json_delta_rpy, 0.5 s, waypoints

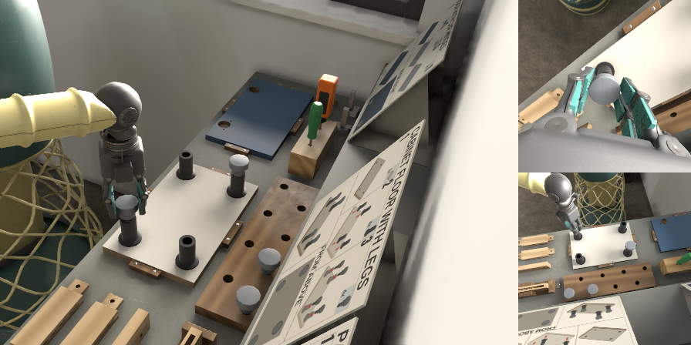R 613 -39 125, 1 0 -100, 60 80 0, 45. Camera 1275 -551 894, -43 64 -63, 79 61 9

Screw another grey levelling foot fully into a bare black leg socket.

{"arm": {"position": {"x": 0.3, "y": -0.7, "z": -0.3}, "rotation": {"roll": 0.3, "pitch": 0.1, "yaw": -10.3}, "grip": 0.32}}
